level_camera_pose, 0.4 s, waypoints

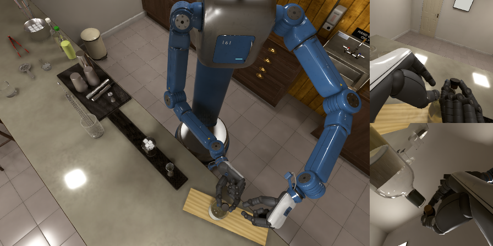R 210 997 136, -39 -24 -89, 91 4 -41, 15, tips 25 41 177, 21 91 178, 9 64 89, -14 61 79, -31 60 72. L 294 983 117, -71 68 18, 25 0 97, 2, tips 21 -49 176, 23 -84 178, 9 -62 106, -14 -57 94, -30 -55 85. Camera 1267, 3 88 48, 100 -3 0
R552749284461476411591504459015t500500500i500500500m500500500r500500500l500500500 L573746279429568518525500597002t500500500i500500500m500500500r500500500l500500500

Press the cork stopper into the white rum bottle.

R551750284461477411591504459000t500510498i501490498r499500500l501500500 L573746279429568518525500597003t500501501i499499501l501500500
